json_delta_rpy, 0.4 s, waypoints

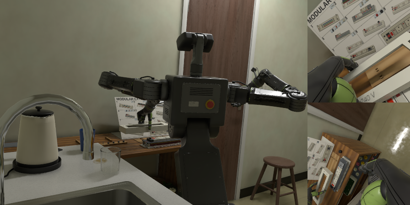R 239 -332 349, 14 95 -29, 50 -32 -81, 96, tips 15 -12 123, 21 106 124, 4 106 125, -13 107 122, -28 104 102. L 404 161 119, 0 0 -100, -94 -34 0, 82, tips 15 1 125, 24 -96 126, 6 -96 125, -10 -43 56, -22 -41 51. Base. Camera -1418 559 534, 96 -23 -14, -23 -97 6

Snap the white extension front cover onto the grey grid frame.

{"right": {"position": {"x": 0.2, "y": -1.3, "z": -0.1}, "thumb": {"thumb_x": 0.0, "thumb_y": 0.1, "thumb_z": 0.0}, "index": {"index_x": 0.0, "index_y": -0.1, "index_z": 0.0}, "middle": {"middle_x": 0.0, "middle_y": -0.1, "middle_z": 0.0}, "ring": {"ring_x": 0.0, "ring_y": -0.1, "ring_z": 0.0}, "little": {"little_x": 0.0, "little_y": -0.1, "little_z": 0.0}}, "left": {"position": {"x": -5.0, "y": -135.0, "z": -23.5}, "rotation": {"roll": -0.2, "pitch": 0.1, "yaw": -0.1}, "grip": 0.70, "thumb": {"thumb_x": 1.8, "thumb_y": -40.7, "thumb_z": -3.4}, "index": {"index_x": -1.8, "index_y": 22.6, "index_z": 0.9}, "middle": {"middle_x": -1.0, "middle_y": 21.2, "middle_z": -2.1}, "ring": {"ring_x": -0.1, "ring_y": -0.3, "ring_z": -0.2}, "little": {"little_x": 0.4, "little_y": 0.0, "little_z": 0.0}}}
